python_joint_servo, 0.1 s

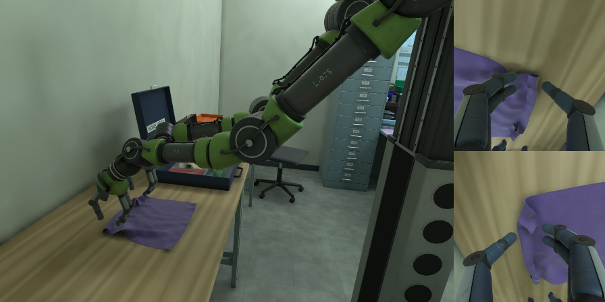R joints -11 32 49 -19 -34 -155, 742 -113 888, 16 0 -99, -99 5 -16, 40, tips 0 -29 145, 12 28 146, -12 29 147. L joints -15 34 47 -27 -37 -142, 738 86 888, 15 0 -99, 98 14 15, 40, tips 0 29 145, 12 -28 146, -12 -28 146. Torso joints 745. Base. Camera 291 768 1356, 14 -94 -31, -99 -16 5
right.servo_j([-0.199, 0.562, 0.853, -0.331, -0.595, -2.697])
right.gripper.move(0.040)
right.move_thumb(0.000, -0.029, 0.145)
right.move_index(0.012, 0.028, 0.146)
right.move_middle(-0.012, 0.029, 0.147)
left.servo_j([-0.255, 0.585, 0.815, -0.474, -0.641, -2.470])
left.gripper.move(0.040)
left.move_thumb(0.000, 0.029, 0.145)
left.move_index(0.012, -0.028, 0.146)
left.move_middle(-0.012, -0.028, 0.146)
torso.move(0.745)
base.move(0.000, 0.000, 0.000)

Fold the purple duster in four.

right.servo_j([-0.186, 0.494, 1.036, -0.263, -0.758, -2.771])
right.move_thumb(0.000, -0.030, 0.145)
left.servo_j([-0.250, 0.515, 1.004, -0.341, -0.782, -2.632])
left.gripper.move(0.041)
left.move_thumb(0.000, 0.029, 0.146)
